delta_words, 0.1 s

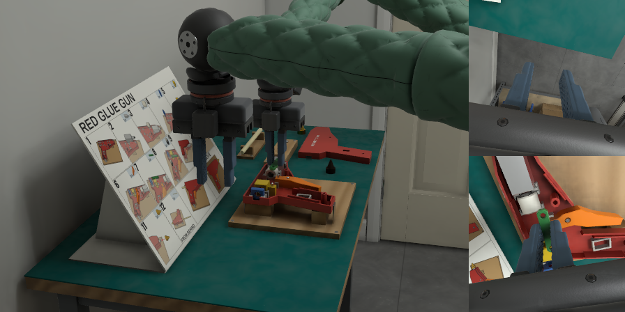R 72 493 1263, 0 100 1, 94 0 -33, 11. L -40 382 914, 0 100 0, 96 0 -28, 32. Base. Camera 594, -1 36 93, 100 3 0

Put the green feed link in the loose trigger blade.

R left 3 down 10 near 26 cw 1 close 11 L right 0 B500500500
